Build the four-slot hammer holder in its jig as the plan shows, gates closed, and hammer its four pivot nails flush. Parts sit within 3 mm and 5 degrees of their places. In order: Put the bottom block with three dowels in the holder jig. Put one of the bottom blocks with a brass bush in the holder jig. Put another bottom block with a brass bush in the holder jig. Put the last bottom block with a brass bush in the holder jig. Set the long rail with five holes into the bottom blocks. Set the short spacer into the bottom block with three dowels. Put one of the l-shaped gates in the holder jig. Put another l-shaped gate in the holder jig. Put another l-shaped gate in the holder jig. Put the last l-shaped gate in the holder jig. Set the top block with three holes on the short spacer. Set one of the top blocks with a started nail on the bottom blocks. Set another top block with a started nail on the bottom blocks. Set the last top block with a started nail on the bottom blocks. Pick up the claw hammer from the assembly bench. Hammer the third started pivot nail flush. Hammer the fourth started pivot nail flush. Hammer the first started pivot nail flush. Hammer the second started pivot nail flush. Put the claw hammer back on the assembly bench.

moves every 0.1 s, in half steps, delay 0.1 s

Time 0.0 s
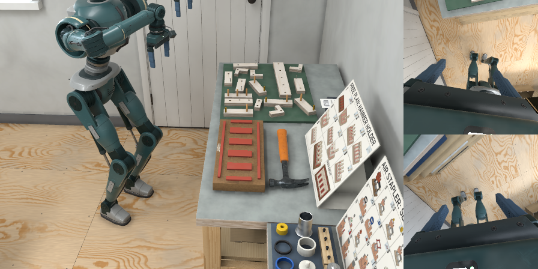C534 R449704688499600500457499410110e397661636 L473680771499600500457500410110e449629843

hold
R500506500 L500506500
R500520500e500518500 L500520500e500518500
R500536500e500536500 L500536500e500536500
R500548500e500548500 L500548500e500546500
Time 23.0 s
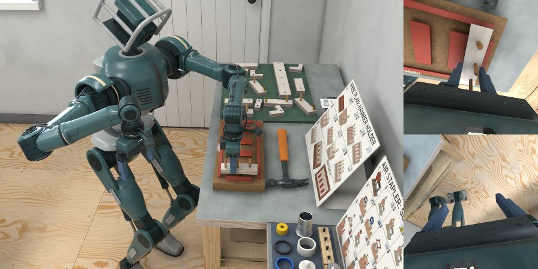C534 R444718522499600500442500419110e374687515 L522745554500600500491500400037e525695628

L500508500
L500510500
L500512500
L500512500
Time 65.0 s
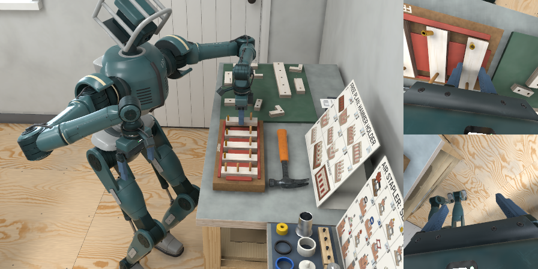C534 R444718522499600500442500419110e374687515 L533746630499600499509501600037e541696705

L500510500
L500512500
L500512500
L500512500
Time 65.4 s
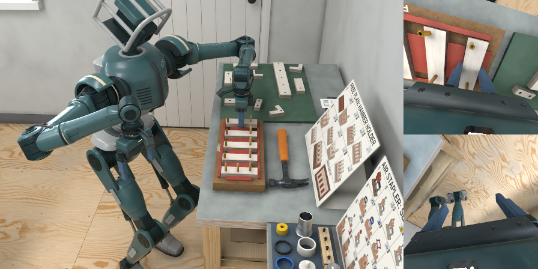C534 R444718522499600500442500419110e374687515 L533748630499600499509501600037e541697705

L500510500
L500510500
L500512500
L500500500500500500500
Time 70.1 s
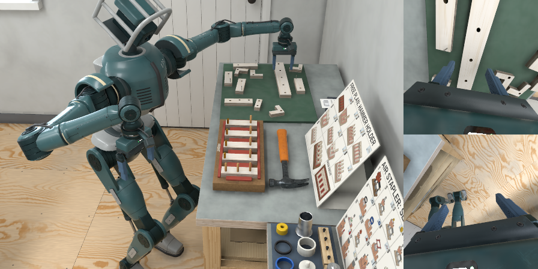C534 R444718522499600500442500419110e374687515 L591743742500600500400500503072e516693741

L500508498
L500520498
L500534498498500500500
L500546498
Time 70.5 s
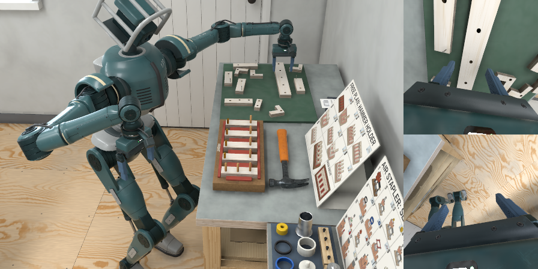C534 R444718522499600500442500419110e374687515 L591745741500600500400500503072e516693741

L500548498
L500544498
L500532500
L500522500
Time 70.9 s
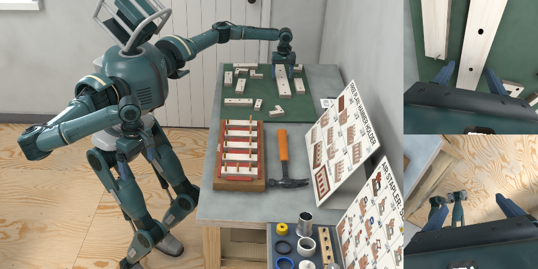C534 R444718522499600500442500419110e374687515 L591755741500600500400500503072e516694741

hold
hold
L500500500
L500500500500500498470
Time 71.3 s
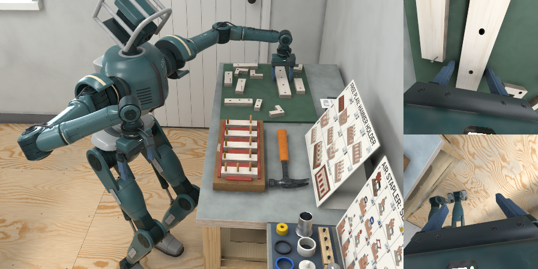C534 R444718522499600500442500419110e374687515 L591757741500600500400500503072e516694741

hold
L500500500500500500500
hold
hold
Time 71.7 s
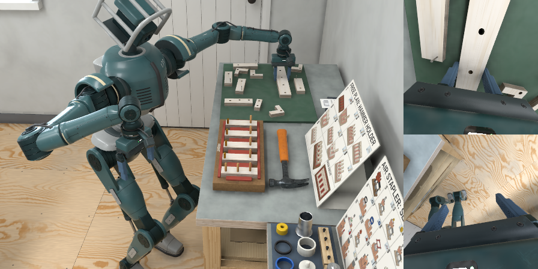C534 R444718522499600500442500419110e374687515 L591757741501600500400501503052e516694741

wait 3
L500490500
L500476500
L500454502
L500432500
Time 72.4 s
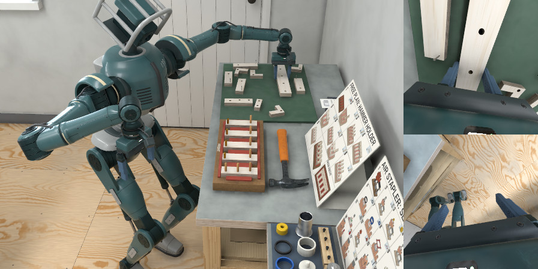C534 R444718522499600500442500419110e374687515 L591754741501600500400501503052e516694741

L498412494
L493402484
L486410459
L476430431
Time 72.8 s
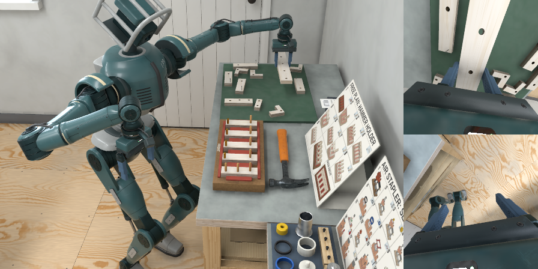C534 R444718522499600500442500419110e374687515 L589733737501600499400501504052e516692741

L469454410
L466472400500502500500
L466486396
L466494394
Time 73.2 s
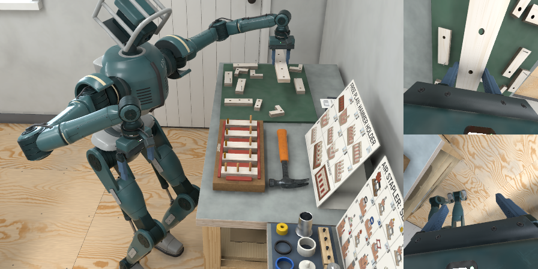C534 R444718522499600500442500419110e374687515 L583727720501600500400501504052e515692742

L464498392
L464500392498502500500
L464502392
L466502392
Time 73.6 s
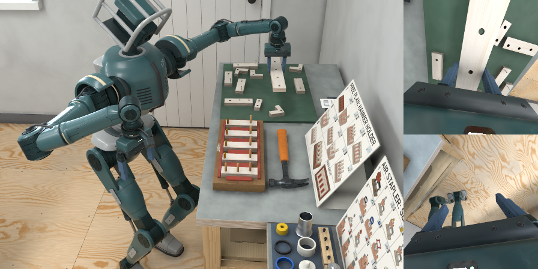C534 R444718522499600500442500419110e374687515 L575726695501600500400501505052e518693739

L464500392500502502500
Re500500502 L464500394e540502460
L464500394500504500500
L466498394
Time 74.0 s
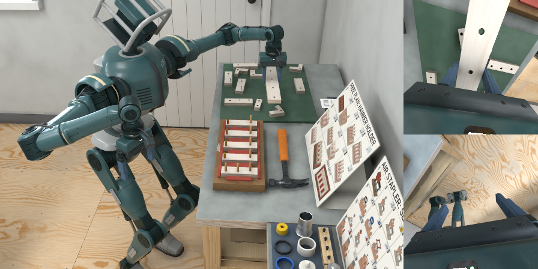C534 R444718522499600500442500419110e374687515 L568727675500600500400500506052e525694733

L464500394498502500500
L464500394
L464498394
L466498394498502500500
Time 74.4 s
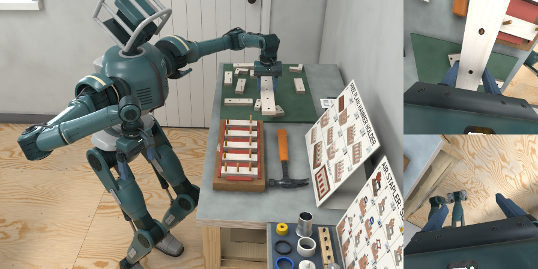C534 R444718522499600500442500419110e374687515 L560727653500600500400500507052e534695721

L464498394e538488420
Re498494502 L464498394500502500500e531478416
L464498394500502500500e527472412
Re502508498 L464500396e521478409
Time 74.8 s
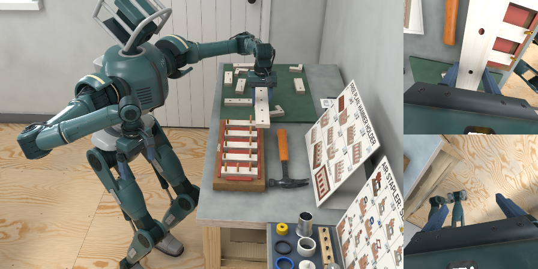C534 R444718522499600500442500419110e374686515 L551727627500600501400500508052e543692698

L464498394498502500500e517486405
L464502396e509494403
L464508396498502500500e503494406
L466516402
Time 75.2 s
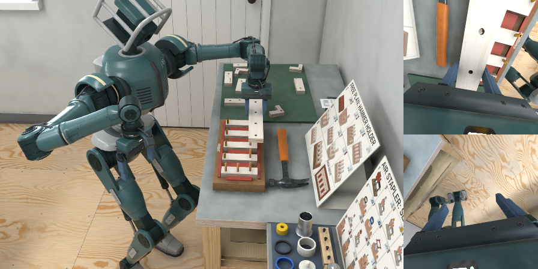C534 R444719522499600500442500419110e374686515 L545727608500600500400500509052e545689683

L471522417498502500500
L479534439
L490530465
L495524484
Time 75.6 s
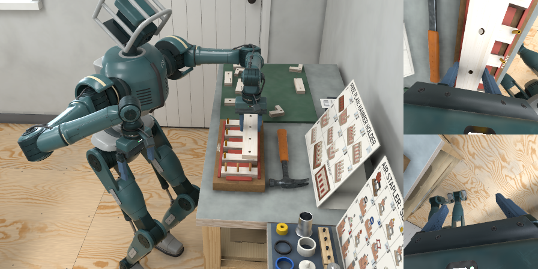C534 R444718522499600500442500419110e374687514 L539733592500600500400500510052e544691666

L498512496
hold
hold
hold
L502500500500500502500
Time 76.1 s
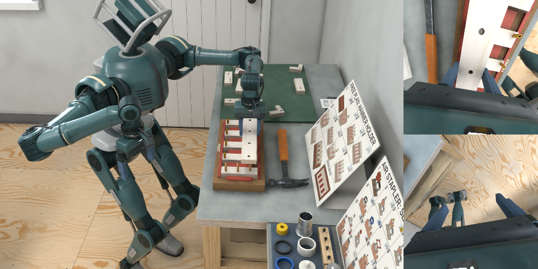C534 R444718522499600500442500419110e374687514 L539735591500600499400500510052e544692665

L506502500
L506506498500498502500
L504508498500498502500
L500510500
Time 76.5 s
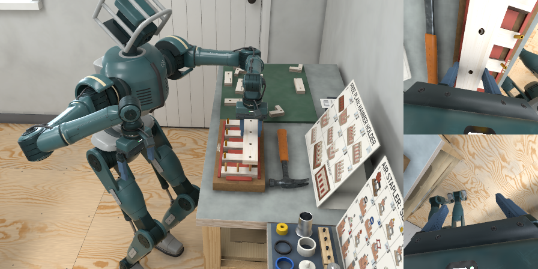C534 R444718522499600500442500419110e374687515 L540736591498600500400499509052e544693664

L500510500
L500510500
L500510500
L500510500
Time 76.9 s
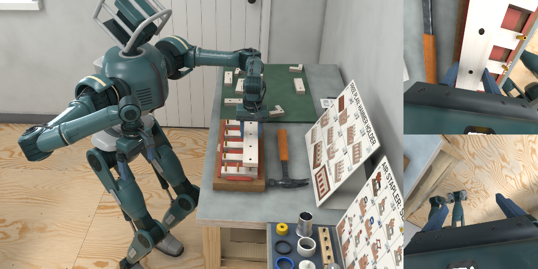C534 R444718522499600500442500419110e374687515 L540739591498600499400498509052e544694664

L500510500
L500510500
L500510500
L500510500
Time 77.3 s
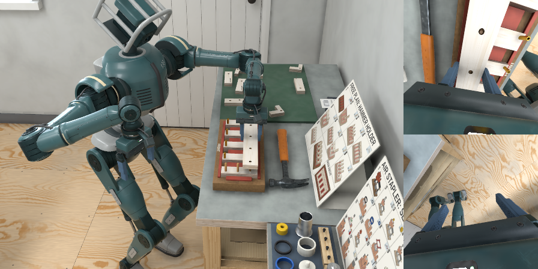C534 R444718522499600500442500419110e374687515 L540741590498600500400498509052e544695665

L500510500
L500510500
L500510500
L498510500
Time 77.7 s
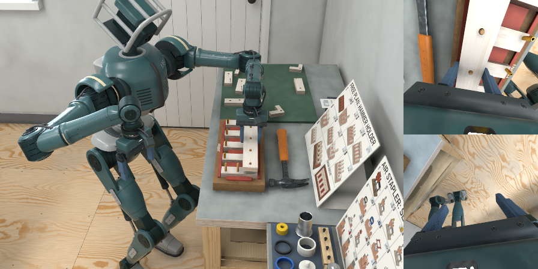C534 R444718522499600500442500419110e374687515 L540744590498600500400498509052e544697665

L498510500
L500510500
L500510500
L500510500
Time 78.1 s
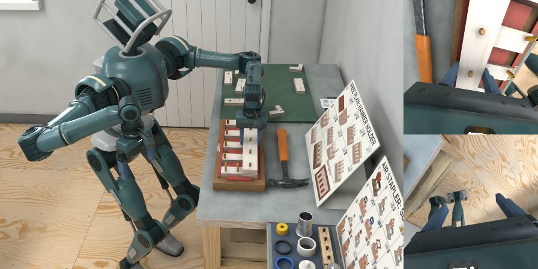C534 R444718522499600500442500419110e374687514 L540746591498600500400498509052e544698665

L500512500
L500516500
L500500500
hold
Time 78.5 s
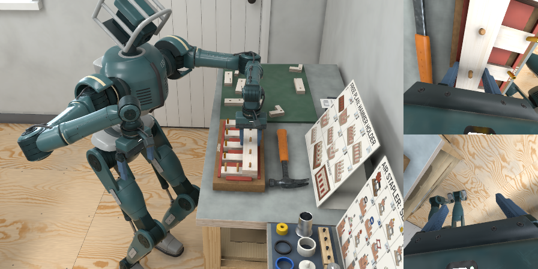C534 R444718522499600500442500419110e374687515 L540746591499600500400499509052e544698665

hold
hold
hold
hold
L500502500500500500512
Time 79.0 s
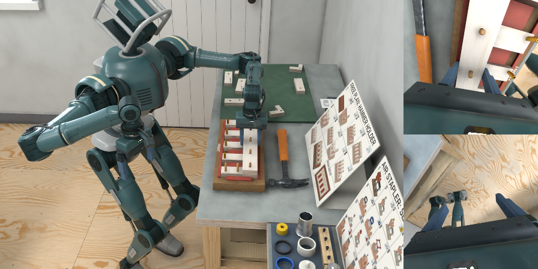C534 R444718522499600500442500419110e374687515 L540746590498600500400498509051e544698665

hold
hold
hold
L500496500
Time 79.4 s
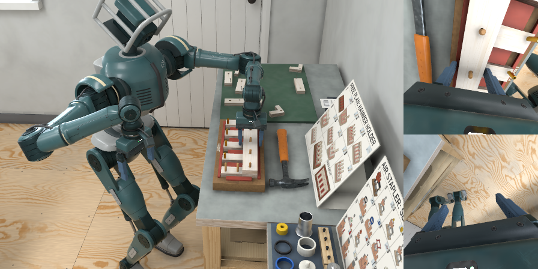C534 R444718522499600500442500419110e374687514 L540746591498600500400499509063e544698665

L500488500
L500474500
L500452502
L501436510
